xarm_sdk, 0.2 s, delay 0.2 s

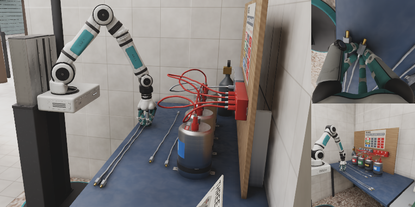R 465 179 20, 6 1 -100, 77 -64 4, 18, tips 0 -31 147, 12 -2 152, 3 6 150, -9 9 148, -23 -8 147. Base. Camera 868 -1380 635, -21 93 -29, 97 23 0
arm.set_servo_cartesian([465.4, 178.9, 19.9, 177.8, -2.3, 50.5])
arm.set_gripper_position(96)
arm.move_thumb(0.0, -31.2, 146.8)
arm.move_index(12.0, -2.1, 152.3)
arm.move_middle(2.7, 5.7, 150.1)
arm.move_ring(-9.3, 9.4, 148.3)
arm.move_little(-23.3, -8.3, 147.4)
base.move(0.0, 0.0, 0.0)

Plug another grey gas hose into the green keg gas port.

arm.set_servo_cartesian([464.2, 178.4, 62.7, 177.8, -1.8, 50.5])
arm.set_gripper_position(83)
arm.move_thumb(0.0, -14.3, 139.3)
arm.move_index(-20.0, 6.9, 131.8)
arm.move_middle(-13.2, -17.1, 132.6)
arm.move_ring(7.7, -11.4, 130.9)
arm.move_little(-0.6, 0.2, 133.8)
base.move(0.1, 0.0, 0.0)
